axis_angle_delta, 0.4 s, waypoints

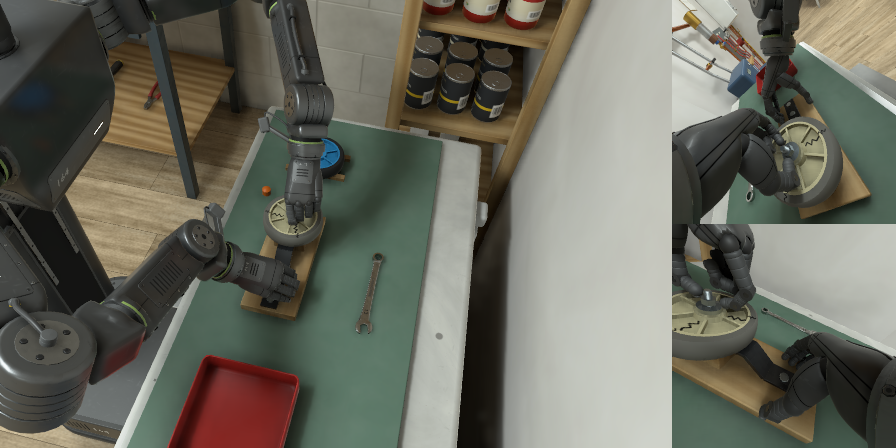R 455 -53 47, 1 37 -93, 100 0 1, 65, tips 12 0 104, 17 78 106, 3 78 105, -11 79 102, -24 80 90. L 471 58 98, 0 3 -100, -15 99 3, 11, tips 14 -22 90, 14 -56 92, 6 -37 62, -9 -34 55, -18 -32 50. Base. Camera 636 -547 886, -9 60 -79, 98 21 5

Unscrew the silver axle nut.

right position: -0.1 0.0 -0.6; rotation: 0.29 0.96 -0.07 1.4; gripper: 6.5; thumb: 0.0 0.0 0.0; index: 0.0 0.0 -0.1; middle: 0.0 -0.1 0.0; ring: -0.3 -0.4 0.1; little: 0.0 0.0 0.0
left position: -0.1 -0.3 0.2; rotation: -0.03 0.01 -1.00 34.7; gripper: 1.2; thumb: 0.0 0.1 0.1; index: 0.0 0.1 0.0; middle: 0.0 0.0 0.0; ring: 0.0 0.0 0.0; little: 0.1 0.0 -0.1
